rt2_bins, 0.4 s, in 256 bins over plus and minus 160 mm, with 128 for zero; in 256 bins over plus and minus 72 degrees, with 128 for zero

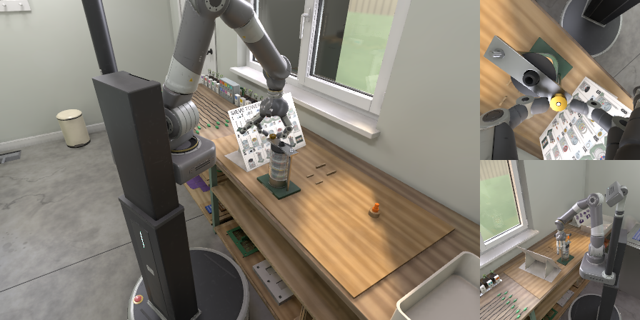R 420 -153 228, 0 0 -100, -31 95 0, 33, tips 0 -30 158, 30 124 157, 0 27 160, -30 124 157. Base. Camera -479 -742 780, 64 55 -53, 65 -76 0

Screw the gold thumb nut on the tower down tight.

0 128 128 128 128 128 135 216 128 127 128 128 128 128 128 125 128 128 128 128 128 128 128
